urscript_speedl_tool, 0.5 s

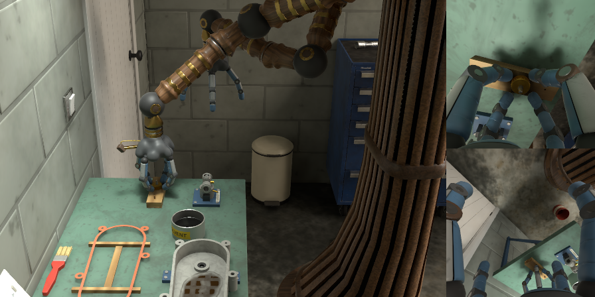R -42 768 1985, 0 100 0, 4 0 -100, 195, tips 0 -110 179, 109 0 179, 0 109 179, -109 0 179. L -224 954 1659, 0 100 -1, -86 1 51, 46, tips 0 33 179, 32 0 179, 0 -32 179, -32 0 179. Camera 995, 0 45 90, 100 0 0

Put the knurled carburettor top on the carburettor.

speedl(in_tool([0.000, 0.000, 0.000, 0.00, 0.00, 0.00]), a=5) # right
rq_move(0) # right
set_thumb([0.000, 0.000, 0.000]) # right
set_index([0.000, 0.000, 0.000]) # right
set_middle([0.000, 0.000, 0.000]) # right
set_ring([0.000, 0.000, 0.000]) # right
speedl(in_tool([0.000, 0.000, 0.001, 0.00, 0.00, 0.00]), a=5) # left
rq_move(209) # left
set_thumb([0.000, -0.010, 0.000]) # left
set_index([-0.013, 0.000, 0.000]) # left
set_middle([0.000, 0.010, 0.000]) # left
set_ring([0.013, 0.000, 0.000]) # left
